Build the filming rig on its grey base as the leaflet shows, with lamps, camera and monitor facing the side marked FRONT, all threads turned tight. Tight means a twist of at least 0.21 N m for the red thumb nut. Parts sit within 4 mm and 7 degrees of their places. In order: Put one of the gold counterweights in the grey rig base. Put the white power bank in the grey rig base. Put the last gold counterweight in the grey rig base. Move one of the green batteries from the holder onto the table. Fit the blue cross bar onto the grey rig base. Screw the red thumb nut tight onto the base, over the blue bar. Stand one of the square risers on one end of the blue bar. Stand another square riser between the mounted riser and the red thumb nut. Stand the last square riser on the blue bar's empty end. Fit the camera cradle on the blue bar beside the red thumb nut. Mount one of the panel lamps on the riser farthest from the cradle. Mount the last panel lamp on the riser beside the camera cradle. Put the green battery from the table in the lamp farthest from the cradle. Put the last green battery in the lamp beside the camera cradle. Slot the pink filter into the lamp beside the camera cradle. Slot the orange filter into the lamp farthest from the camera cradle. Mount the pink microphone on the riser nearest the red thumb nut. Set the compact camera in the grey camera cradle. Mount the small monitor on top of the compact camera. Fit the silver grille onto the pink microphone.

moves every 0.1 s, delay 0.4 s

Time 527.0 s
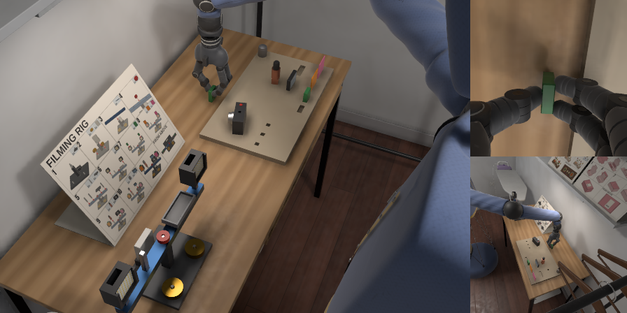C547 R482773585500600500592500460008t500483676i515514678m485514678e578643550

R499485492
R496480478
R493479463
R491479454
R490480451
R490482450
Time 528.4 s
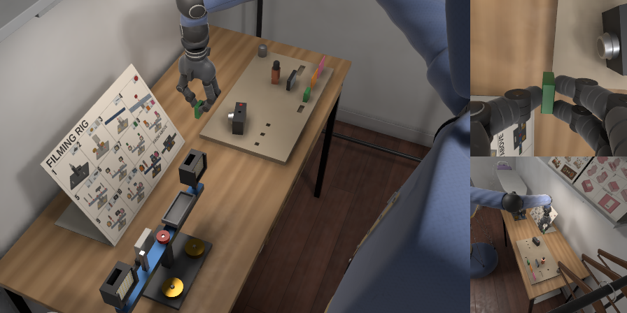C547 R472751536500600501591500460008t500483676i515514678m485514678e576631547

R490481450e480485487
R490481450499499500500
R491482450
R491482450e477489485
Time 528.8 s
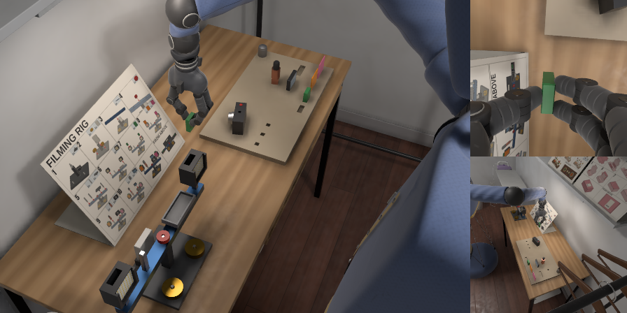C547 R468745517500600501592500460008t500483676i515514678m485514678e567622542

R490482449e474477478
R489482449e475475476
R490482450e476485479
R490481450e477491481
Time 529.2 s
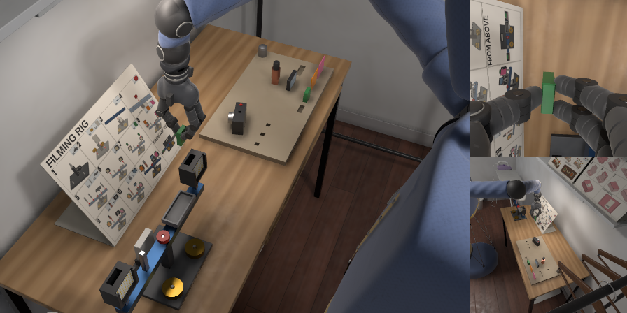C547 R463736492500600500592500460008t500483676i515514678m485514678e558617536

R490482451
R490482451
R490482450500499500500
R490482449e475488473
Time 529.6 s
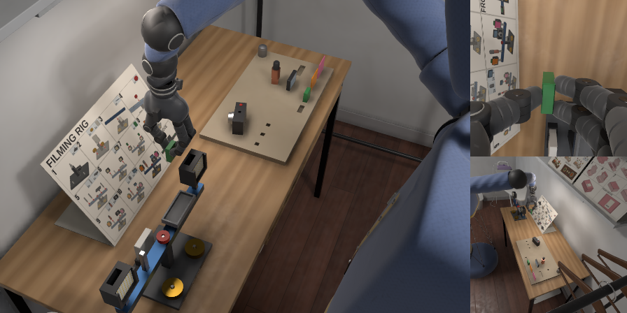C547 R458729470500600500592500460008t500483676i515514678m485514678e547607526

R490482449e477474465
R490482449e479475465
R490482449e479486469
R490482450e479492471
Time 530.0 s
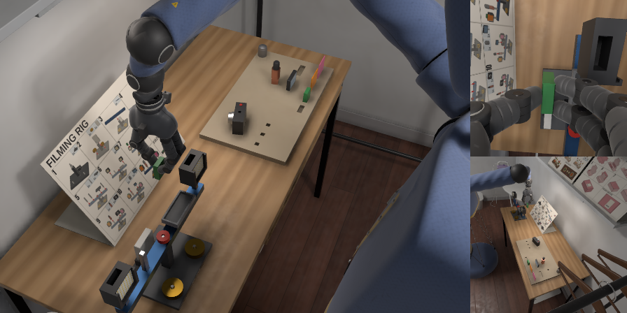C547 R454721449500600500592500461008t500483676i515514678m485514678e536603515

R490482451e479494471
R490482450e479494469
R490483450e480494467
R490482449e481494466
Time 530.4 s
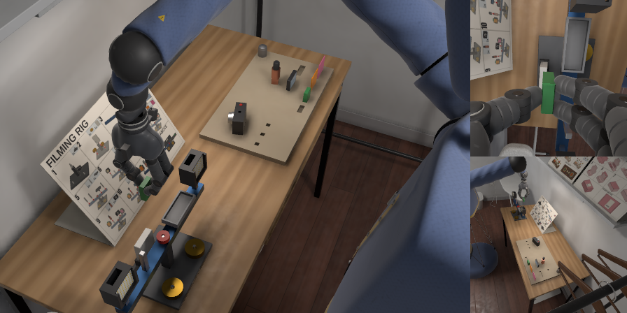C547 R449713427500600500592500461008t500483676i515514678m485514678e527594499

R490483450e481495465
R490487449500499500500e480498464
R490493449e480501463
R491507456e480508468
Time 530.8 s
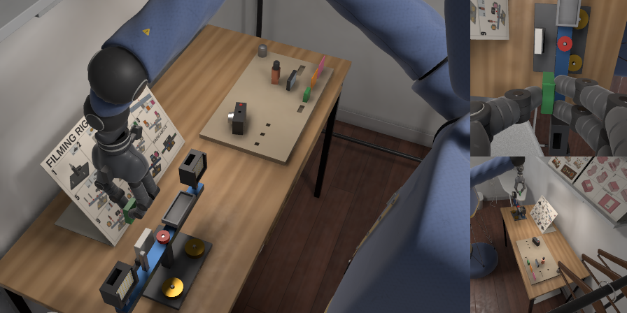C547 R445707408500600500592500461008t500483676i515514678m485514678e518590484

R493520465e480517477
R497523480e486517489
R500517493
R501508500499500501500
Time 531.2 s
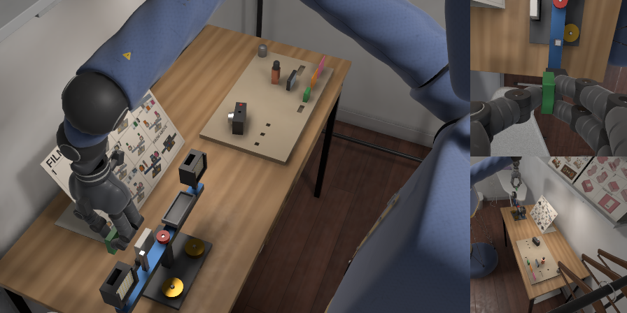C547 R441705387500600500592500462008t500483676i515514678m485514678e509590467

hold
hold
hold
hold
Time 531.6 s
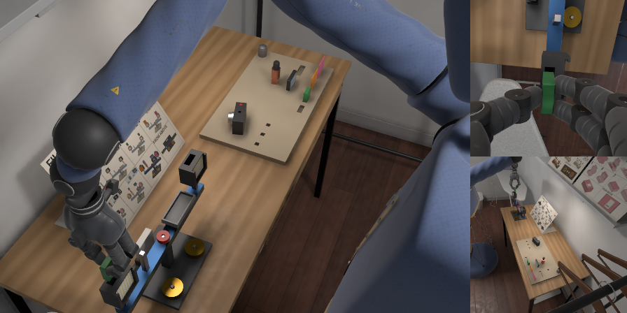C547 R439713382500600500593500462008t500483676i515514678m485514678e505595464

hold
hold
R501499500
hold
hold
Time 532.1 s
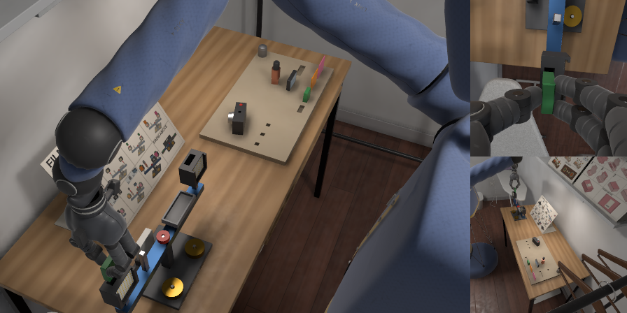C547 R440713382500600500593500462008t500483676i515514678m485514678e505595464

hold
R501500500
R502502500499501499500
R502504500498501498500
R501504500
R501504500
R501504499
R501504498
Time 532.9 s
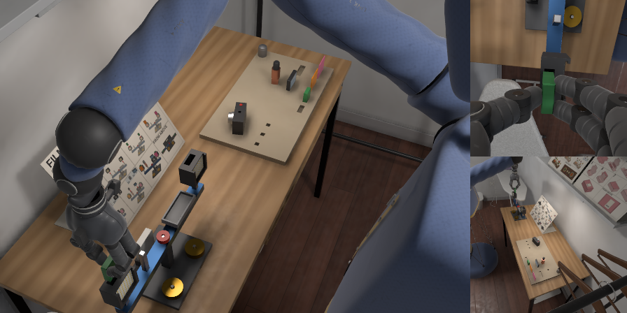C547 R440714382501600499592499461008t500483676i515514678m485514678e505597466

R501504498
R500504499
R500504499
R501504499
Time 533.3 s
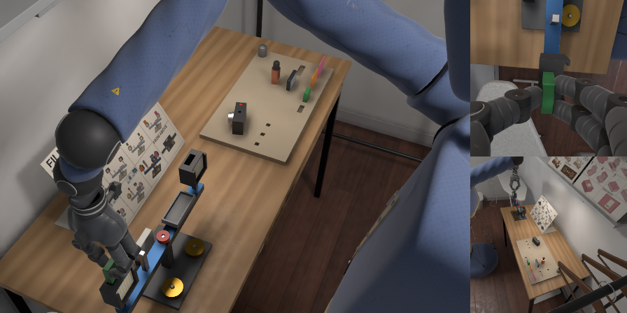C547 R440717382502600498592498461008t500483676i515514678m485514678e504599466

R501504499
R501505499501499500500
R501505498
R501504498
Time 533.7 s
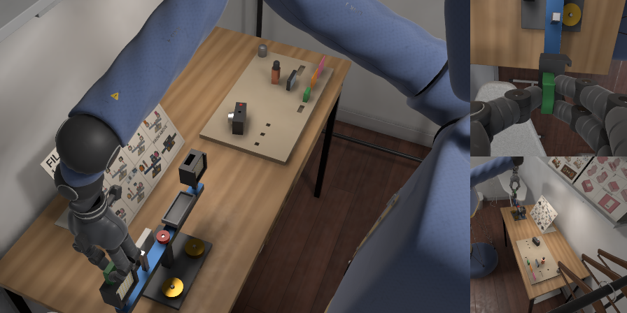C547 R440719382502600498592498461008t500483676i515514678m485514678e503600466

R501504499
R501504499
R501504499
R500503499
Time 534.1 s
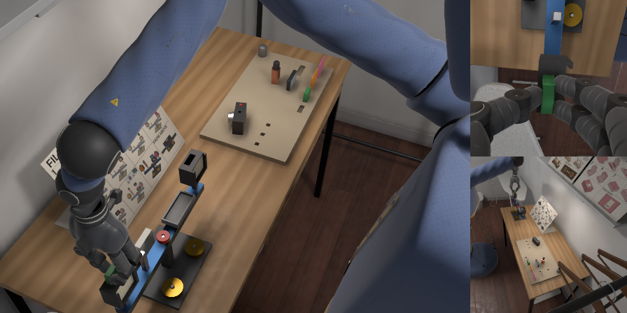C547 R440721382502600499593498462008t500483676i515514678m485514678e502601465

R501499499
hold
hold
hold
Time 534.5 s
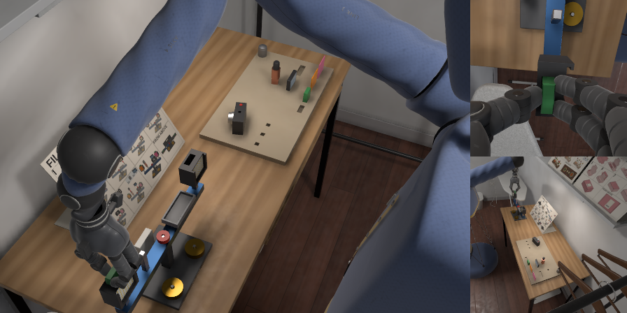C547 R440723382502600499592498462008t500484675i515514677m485514678e502602465

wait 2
Rt500515494i500488495m500487495
Rt500506498i500495498m500495498
Rt500499500i500501500m500501500
Rt500498500i500502500m500502500
Rt500497500i500503500m500503500
Rt500496500i500504500m500504500
hold
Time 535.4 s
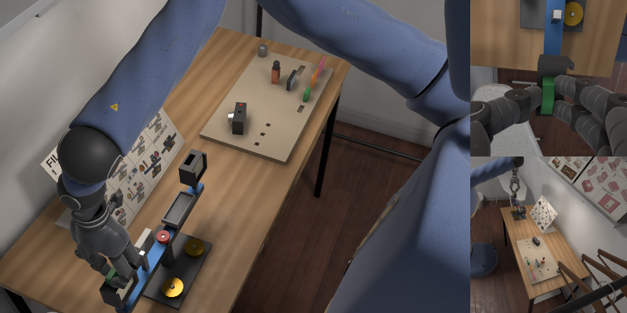C547 R440723382502600499592498462010t500483676i515515678m485515678e502602465

Rt500498500i500504500m500504500
hold
Rt500499500
hold
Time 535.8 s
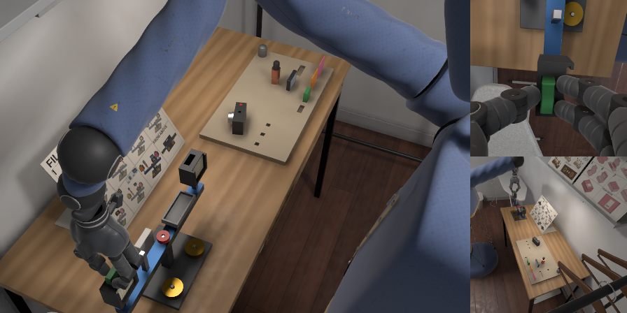C547 R440723382502600499592498462018t500478676i515519678m485519678e502602465

Rm500501500
hold
R500498500
R500493500
R502486500t500498500i500503500m500502500
R510481509
R521480521i500502500
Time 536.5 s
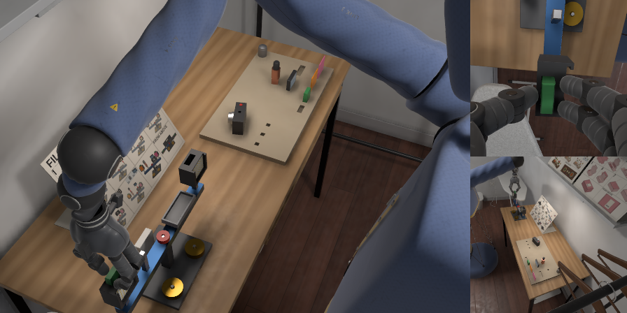C547 R440723382502600499592498462022t500477676i515522678m485522678e502602465

R530488532
R535499539
R536506541e525500543
R536509540e526500541
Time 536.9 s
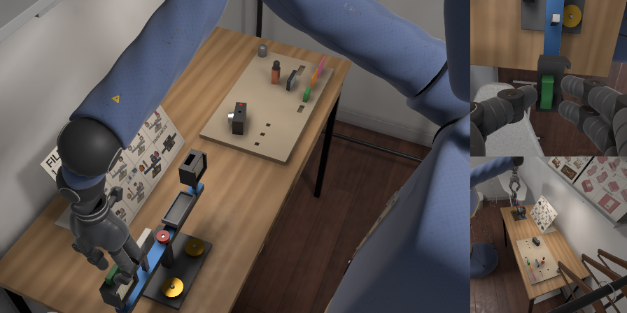C547 R444716386501600499592498462026t500475676i515524678m485524678e507598471

R536509538
R536509538
R536509538501501499500
R535510538e530505537
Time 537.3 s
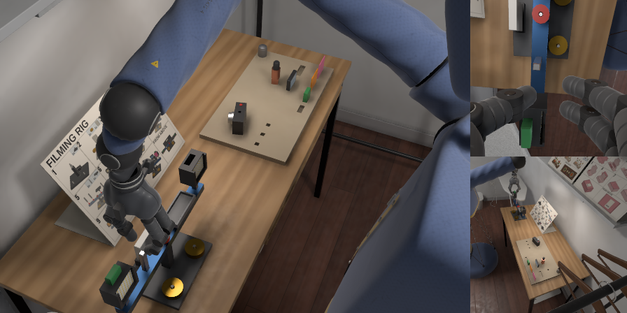C547 R457718402501600499593499462026t500475676i515524678m485524678e518597490

R534510539e533505537
R533509540e536506537
R531509542e538507536
R529509542e539507535
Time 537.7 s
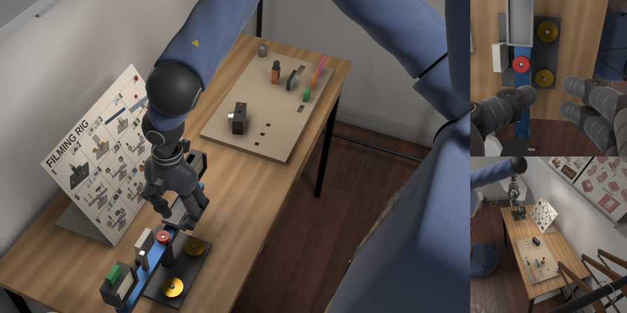C547 R473722419501600499592499461026t500475676i515524678m485524678e531599507

R528509543501501500500e541508534
R527509544e543509532
R526510545e545510531
R525509545e546511529
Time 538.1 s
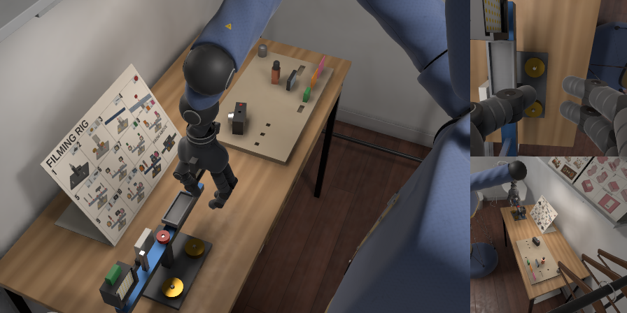C547 R489727441501600499592499461026t500475676i515524678m485524678e548601523

R524509546e547511526
R524509545e548511524
R524509545e548512522
R524509545e548513520
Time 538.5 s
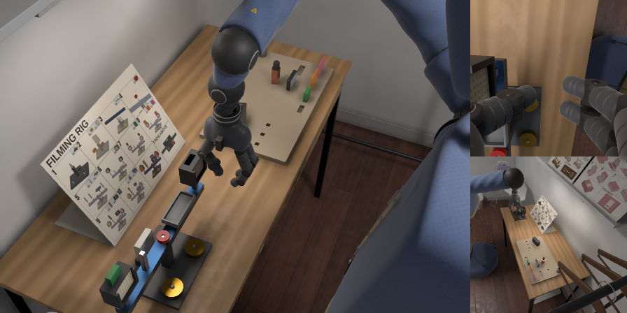C547 R499731459501600499592499460026t500475676i515524678m485524678e568606536

R524509546501501500500e549513517
R524509546e550514515
R524509546e549514513
R524509545e546513510
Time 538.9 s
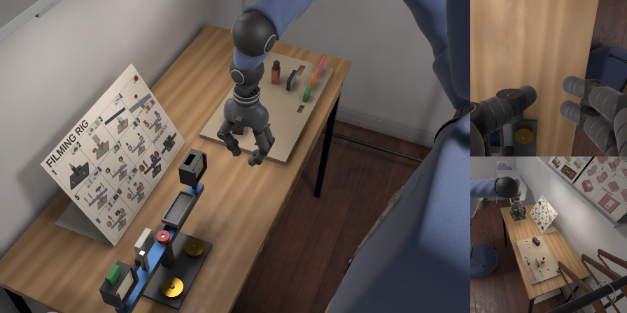C547 R510736480501600499592499461026t500475676i515524678m485524678e589610546

R523509545e546515509
R524509545e546515507
R524509546e544515505
R524509546501501500500e542514503
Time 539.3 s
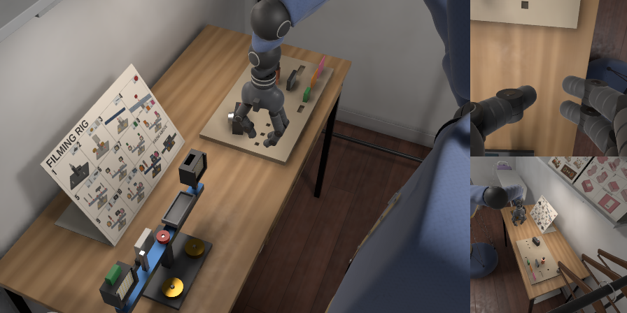C547 R522741504500600499592499460026t500475676i515524678m485524678e611616551

R523509546e538512501
R523508546e536512500
R524508546e535515500
R524509546e532514499
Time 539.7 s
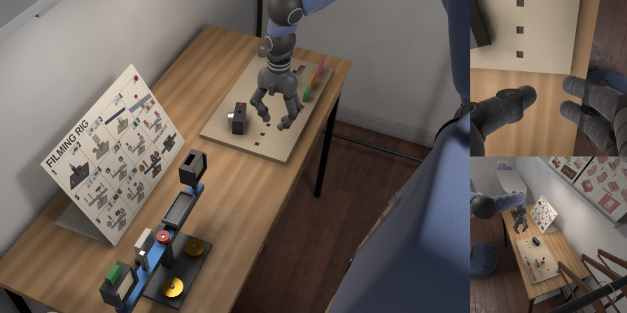C547 R533746525500600499591499459026t500475676i515524678m485524678e630622553

R524510546e529512498
R524509546e526512498
R523508546e523511498
R523509545e519510498
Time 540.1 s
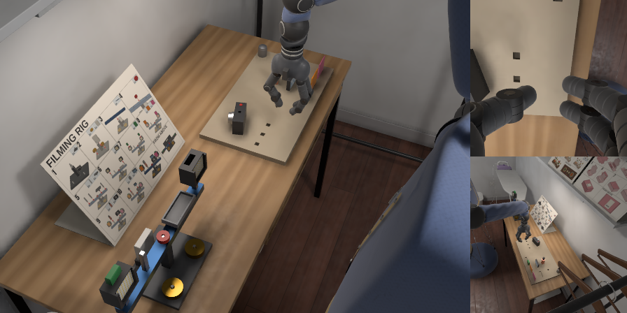C547 R542750544500600499591499459026t500475676i515524678m485524678e645628553

R522511544e517509498
R520511541502500501500e513513499
R516511530e511518500
R510509517e504515501
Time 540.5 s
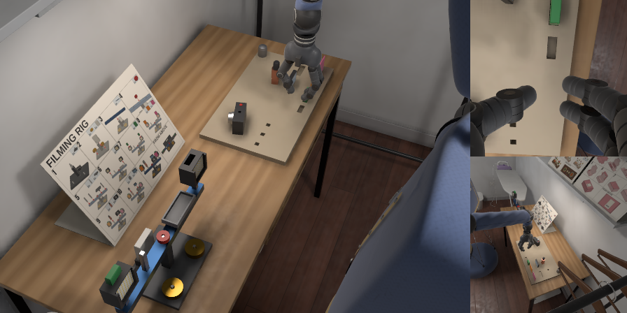C547 R555755567500600498591499459026t500475676i515524678m485524678e655632552

R504505507e500509501
hold
hold
hold
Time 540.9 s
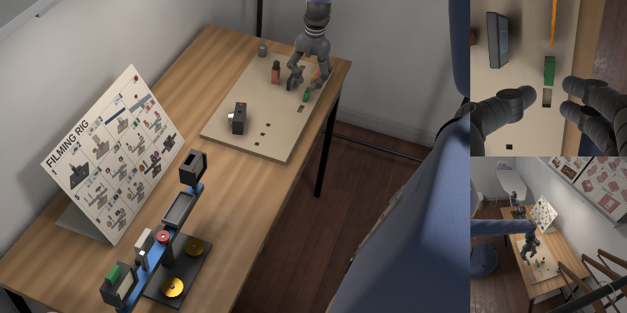C547 R561760581499600499591500459026t500475676i515524678m485524678e660638552

hold
hold
hold
R499498498
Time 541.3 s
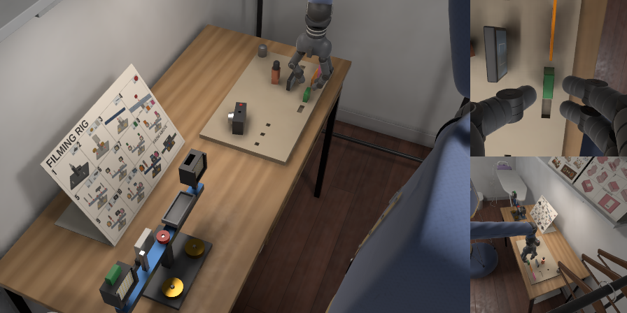C547 R562761582499600500591500459026t500475676i515524678m485524678e660638552

hold
R500498498
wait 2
R500502498500501499500
R499507497
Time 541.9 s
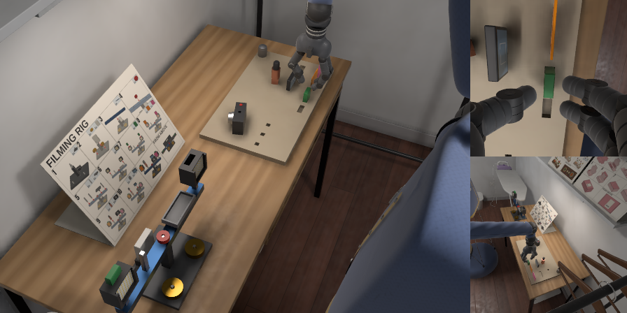C547 R562761582499600500591501459026t500475676i515524678m485524678e660638552

R499514497
R500519498501500500500
R501517498
R500510498
R500503498e499507501
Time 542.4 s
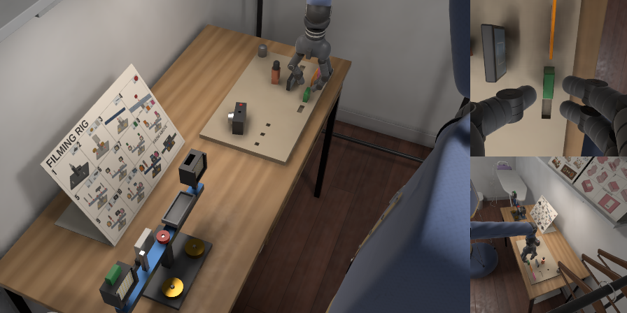C547 R561765581500600500591500458026t500475676i515524678m485524678e658639552

Re499505501
hold
Rt500503500i500496500m500496500
Rm500495500
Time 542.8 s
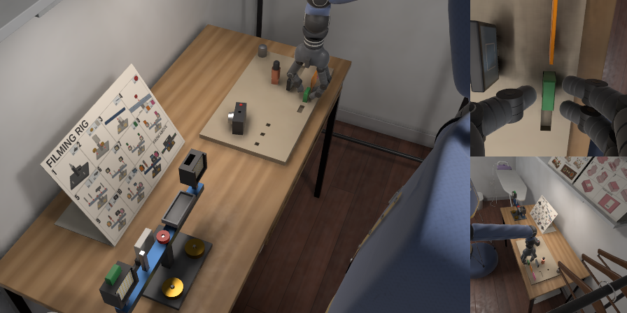C547 R561771581501600500591500458026t500475676i515524678m485524678e657642553

Rt500504500i500496500m500495500
Rt500504501i500496500m500495500
Ri500496500m500495500
Rt500504500i500496500m500495500
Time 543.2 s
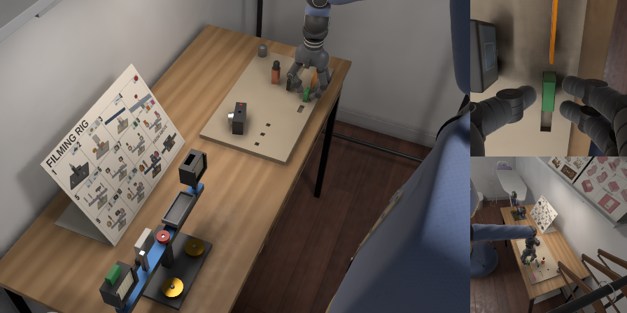C547 R561771581500600501591500458023t500476676i515522678m485522678e657642553

Rt500505500i500496500m500495500
Rt500503500i500496500m500499500
Rt500503499i500498499m500497499
Rt500510495i500493497m500491496
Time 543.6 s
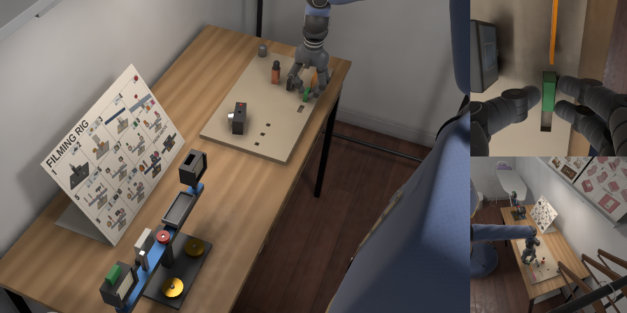C547 R561771581500600501591500458014t500481677i515518678m485516678e657642553

Rt500517492i500488495m500486494
Rt500519491i500486494m500484493
hold
hold
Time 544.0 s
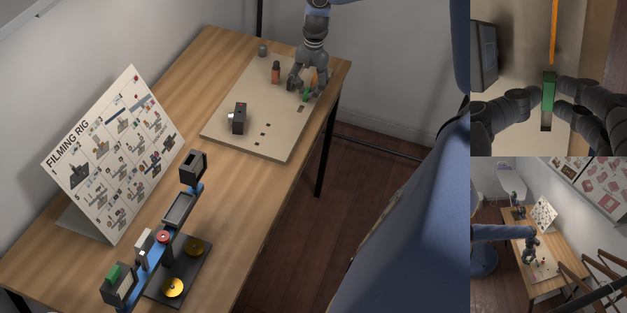C547 R561771581500600501591500458010t500483677i515516678m485515678e657642553

R500493499
R499487498
R497481493
R492477487
R483474476
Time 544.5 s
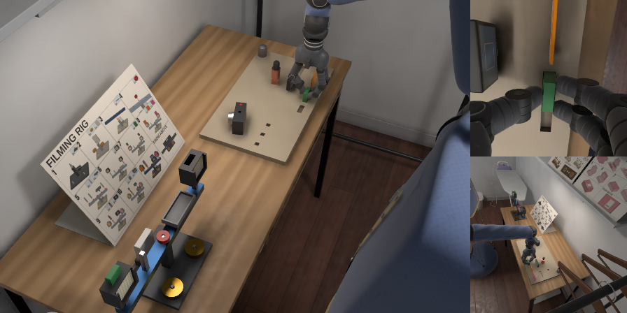C547 R561770581500600501591500458008t500484676i515515677m485514678e658642553

R474474465
R470476460e478487503
R470478459
R471478459
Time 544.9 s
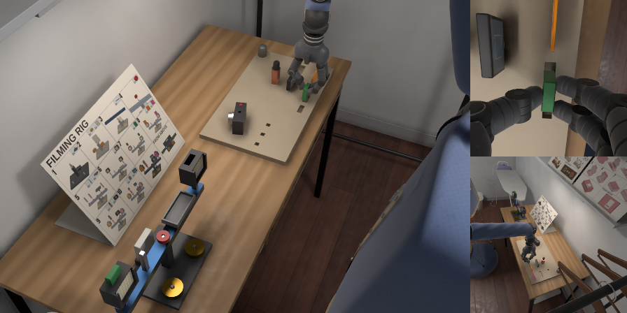C547 R557761576500600501591500458008t500484676i515515677m485514678e657639553

R471478459499499500500
R470478459e470486502
R470478459e468484501
R470477458e468485500
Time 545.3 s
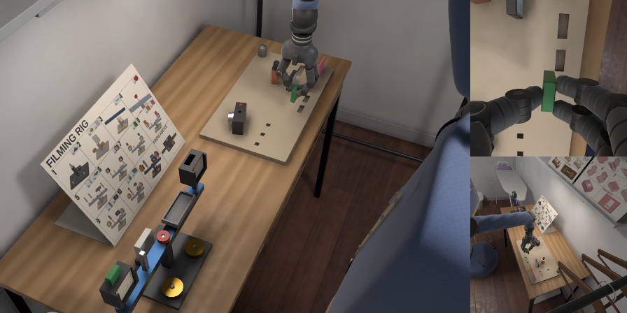C547 R546753561500600501591500458008t500484676i515515677m485514678e647634554

R470478458e467484499
R470479459499499500500e463473495
R470478459e462472493
R471478459e465481494
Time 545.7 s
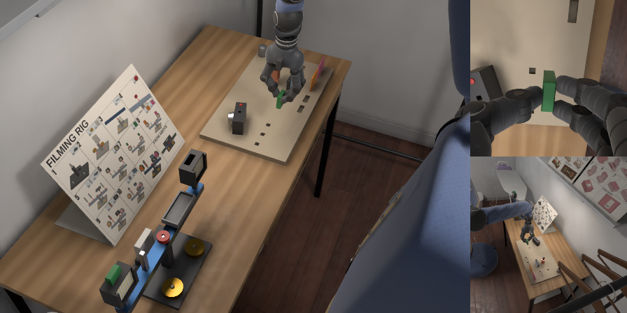C547 R533744543500600501591500459008t500484676i515515677m485514678e633626554

R471478459e464485493
R471478459e464485492
R470478459e463483490
R470478459499499500500e462471483
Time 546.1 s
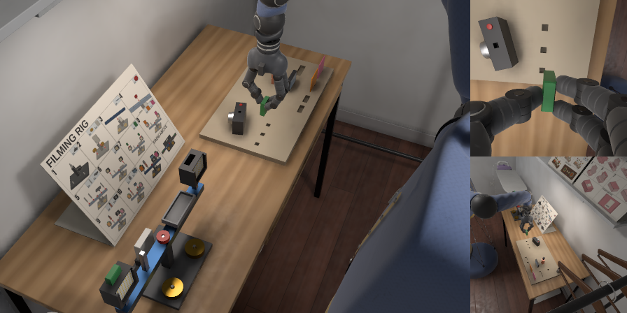C547 R519735525500600501592500460008t500484676i515515677m485514678e616615552

R470478458e463469481
R471478458e465479483
R471478459e466486485
R470479460500499501500e466488484
